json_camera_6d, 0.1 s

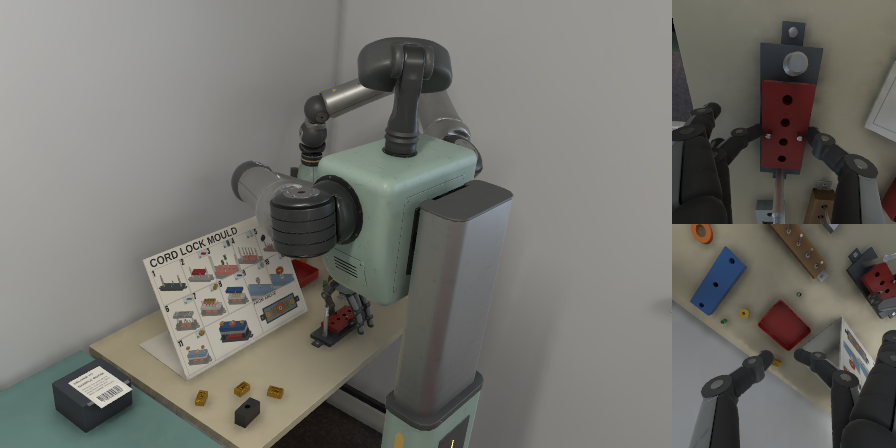R -80 -39 1859, -7 90 43, 21 44 -87, 23, tips 0 -21 144, 23 103 129, 0 19 147, -23 103 129. L 16 245 1733, -7 91 41, -81 -29 51, 46, tips 0 33 145, 23 -77 145, 0 -31 146, -23 -78 145. Base. Camera 1018, 8 -90 -44
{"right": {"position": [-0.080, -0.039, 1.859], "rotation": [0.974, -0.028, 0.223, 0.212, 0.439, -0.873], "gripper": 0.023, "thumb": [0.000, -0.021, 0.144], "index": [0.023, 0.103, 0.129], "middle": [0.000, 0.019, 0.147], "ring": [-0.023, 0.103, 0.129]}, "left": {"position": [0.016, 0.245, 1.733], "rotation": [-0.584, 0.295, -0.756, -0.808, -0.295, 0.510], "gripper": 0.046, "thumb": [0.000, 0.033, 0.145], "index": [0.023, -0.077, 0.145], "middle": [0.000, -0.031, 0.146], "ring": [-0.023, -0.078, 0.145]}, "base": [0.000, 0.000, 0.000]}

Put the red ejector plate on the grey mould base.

{"right": {"position": [-0.080, -0.039, 1.859], "rotation": [0.974, -0.028, 0.223, 0.212, 0.439, -0.873], "gripper": 0.023, "thumb": [0.000, -0.021, 0.145], "index": [0.023, 0.103, 0.128], "middle": [0.000, 0.020, 0.147], "ring": [-0.023, 0.103, 0.128]}, "left": {"position": [0.015, 0.249, 1.734], "rotation": [-0.585, 0.296, -0.755, -0.808, -0.295, 0.510], "gripper": 0.031, "thumb": [0.000, 0.016, 0.141], "index": [0.023, -0.077, 0.145], "middle": [0.000, -0.004, 0.137], "ring": [-0.023, -0.078, 0.145]}, "base": [0.000, 0.000, 0.000]}
